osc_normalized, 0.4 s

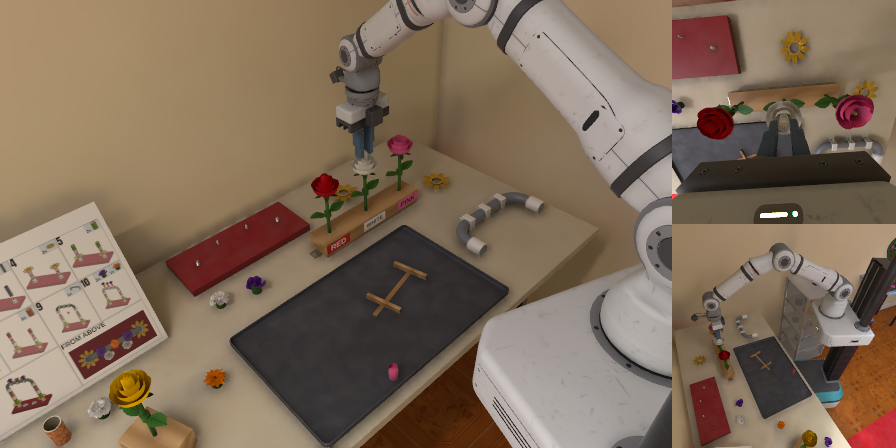R 733 113 929, 1 0 -100, 34 -94 1, 17. Base. Camera -202 500 1553, 73 -24 -63, -36 -93 -6

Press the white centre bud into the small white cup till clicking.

[0.002, 0.000, -0.037, 0.000, 0.000, 0.000, 0.75, 0.000, 0.000, 0.000]
